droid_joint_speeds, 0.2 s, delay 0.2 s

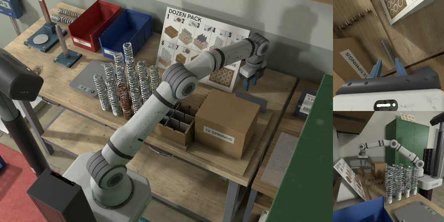R joints 25 49 53 -1 78 -93, 694 -310 157, 0 0 -100, 93 -36 0, 37. Torso joints 514. Base. Camera -397 -576 1300, 54 34 -77, 49 -87 -5

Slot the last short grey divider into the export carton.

[0.03, 0.08, -0.06, 0.01, -0.02, -0.68, 0.78, 0.000, 0.000, 0.000, 0.00]
